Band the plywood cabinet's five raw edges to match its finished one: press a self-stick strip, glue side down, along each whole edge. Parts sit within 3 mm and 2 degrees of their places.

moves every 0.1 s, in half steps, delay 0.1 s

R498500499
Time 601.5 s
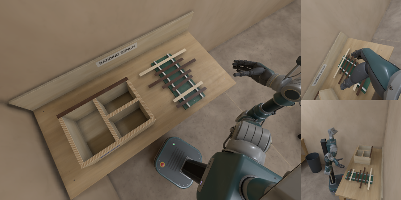C571 R606630336411536528541539582096t515488623i521606624m504606625r487607622l472604602e648684285

R498496499
R498488499e500490500
R497476498e499478497
R497466498e498468496
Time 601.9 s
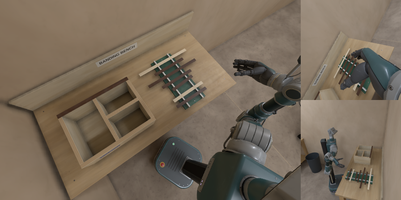C571 R606628336411536528541539582096t515488623i521606624m504606625r487607622l472604602e648683285

R497460498e498462499
R498452499e503454506
R498448499e507450508
R499454497e502456504
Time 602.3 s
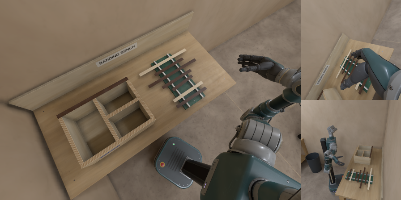C571 R606619336411536528541539582096t515488623i521606624m504606625r487607622l472604602e648674286

R498462496e498464496
R497462498e498464496
R498458499e500460500
R498458499e498460499
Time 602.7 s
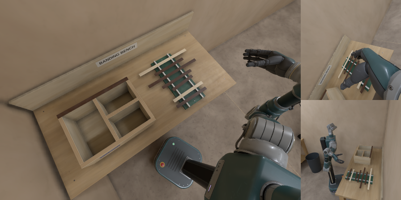C571 R606610336411536528541539582096t515488623i521606624m504606625r487607622l472604602e649665286

R497458498e498460496
R497458498e498460496
R498458499e499460497
R498458499e500460500
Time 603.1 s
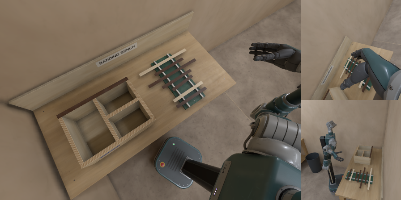C571 R606602336411536528541539582096t515488623i521606624m504606625r487607622l472604602e649656286

R497458498e500460500
R497458498e500460500
R497460498e499462497
R498460499e499462497
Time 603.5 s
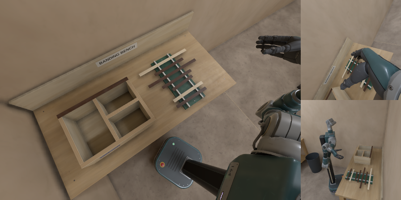C571 R606591336411536528541539582096t515488623i521606624m504606625r487607622l472604602e649647286

R498460499e498462496
R498458499e498460499
R497458498e498462499
R498466496e495468493
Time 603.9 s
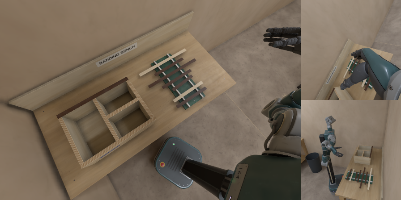C571 R606583336411536528541539582096t515488623i521606624m504606625r487607622l472604602e649638286

R498476496e492478486
R497488498e494488490
hold
R498498499
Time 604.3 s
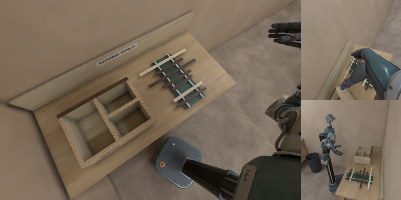C571 R606578336411536528541539582096t515488623i521606624m504606625r487607622l472604602e648632284

hold
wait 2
Rm500498500
Ri498500500m500481499r500489501l500498501
Ri496500500m500456485r500458494l502476507
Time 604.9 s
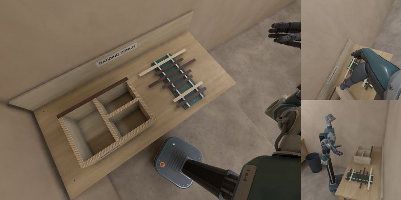C571 R606578336411536528541539582096t515488623i521606624m504606625r487607622l472604602e648633285

Ri495500500m502444462r502436467l506446496
Rm502458456r503448447l507438468
Ri498500500m502481468r502475456l504461454
Rl502488462
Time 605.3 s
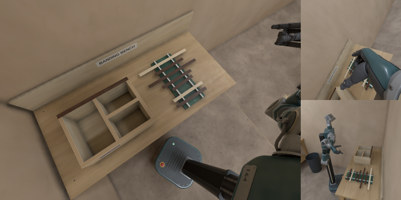C571 R606578336411536528541539582074t515488623i516605624m505548592r489543592l477551599e648632285

Rm500499494
Rm500500495r500501495l501501494
B504503501
Rl500500499 B514510505
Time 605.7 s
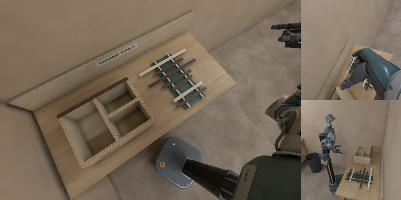C571 R606578336411536528541539582072t515488623i516605624m506543576r490539570l479539561e648632285

B527520510
B537528514
B542531515
B539529514
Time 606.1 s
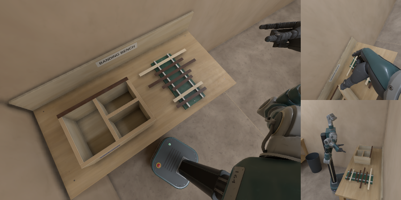C571 R596578336410536526540540583072t515488623i516605624m506543574r490540566l479539560e634632285

B530522511
B517512507
hold
hold
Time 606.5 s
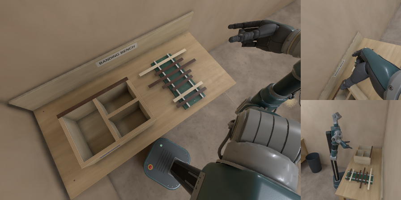C571 R568578334410537522536539585072t515488623i516605624m506543574r490540566l479539560e614633285

hold
hold
hold
hold
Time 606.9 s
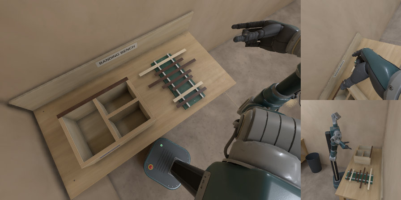C571 R572579334409536522536540584072t515488623i516605624m506543574r490540566l479539560e615632285

hold
hold
hold
hold
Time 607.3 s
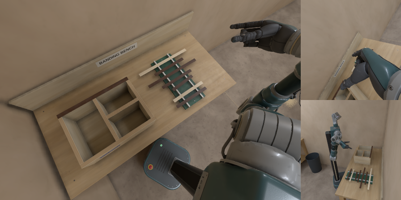C571 R570578334409536522536539585072t515488623i516605624m506543574r490540566l479539560e615632285

R496518502502496497500t500505501i500496501e506510470
R496542507504490491500t500510501i500490501e510518437
R496562509506486484500t500511501i500489501e513518415
R498572513509482482500t500511500i499487497e504520418
